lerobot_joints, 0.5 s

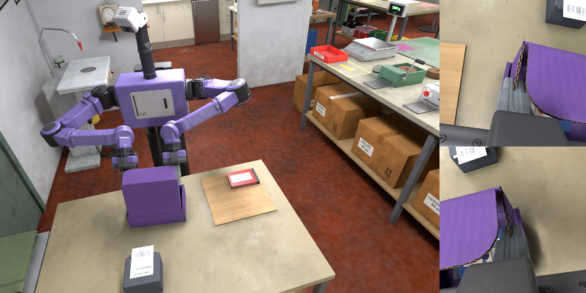R joints 77 42 98 121 -107 -104 113, 538 -105 170, 66 -3 -75, -5 -100 -1, 2. L joints 112 37 63 120 -102 -82 120, 538 104 171, 66 3 -75, 5 -100 0, 2. Torso joints 743. Base. Camera 1404 217 962, -80 6 -59, 11 99 -4
{"right_j1.pos": 76.6, "right_j2.pos": 42.3, "right_j3.pos": 98.1, "right_j4.pos": 120.7, "right_j5.pos": -106.6, "right_j6.pos": -104.4, "right_j7.pos": 113.3, "right_grip.pos": 2, "left_j1.pos": 111.7, "left_j2.pos": 37.3, "left_j3.pos": 63.3, "left_j4.pos": 120.4, "left_j5.pos": -101.8, "left_j6.pos": -81.8, "left_j7.pos": 119.7, "left_grip.pos": 2, "t1.pos": 743.0, "forward.pos": 0.0, "left.pos": 0.0, "turn_left.pos": 0.0}

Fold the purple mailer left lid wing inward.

{"right_j1.pos": 63.8, "right_j2.pos": 44.7, "right_j3.pos": 80.6, "right_j4.pos": 130.3, "right_j5.pos": -159.4, "right_j6.pos": -106.8, "right_j7.pos": 134.5, "right_grip.pos": 0, "left_j1.pos": 96.7, "left_j2.pos": 32.0, "left_j3.pos": 50.5, "left_j4.pos": 130.0, "left_j5.pos": -141.2, "left_j6.pos": -111.0, "left_j7.pos": 161.3, "left_grip.pos": 0, "t1.pos": 743.8, "forward.pos": 0.0, "left.pos": 0.0, "turn_left.pos": 0.0}
